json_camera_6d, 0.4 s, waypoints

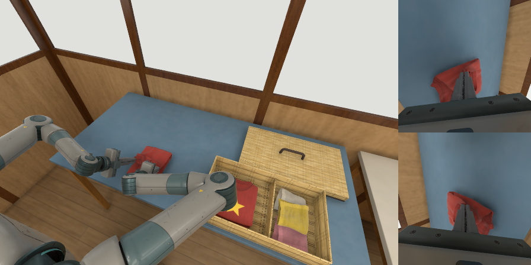R -222 192 938, 12 -1 99, -33 94 5, 3. L -360 151 978, 39 6 92, 22 -97 -3, 3. Base. Camera 1658, 1 -69 -72
{"right": {"position": [-0.222, 0.192, 0.938], "rotation": [0.936, 0.334, -0.113, -0.330, 0.943, 0.053], "gripper": 0.003}, "left": {"position": [-0.360, 0.151, 0.978], "rotation": [-0.893, -0.216, 0.396, 0.221, -0.975, -0.035], "gripper": 0.003}, "base": [0.000, 0.000, 0.000]}

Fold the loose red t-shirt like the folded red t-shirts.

{"right": {"position": [-0.228, 0.209, 0.941], "rotation": [0.937, 0.329, -0.114, -0.323, 0.944, 0.065], "gripper": 0.005}, "left": {"position": [-0.367, 0.169, 0.979], "rotation": [-0.885, -0.206, 0.418, 0.185, -0.979, -0.091], "gripper": 0.005}, "base": [0.000, 0.000, 0.000]}
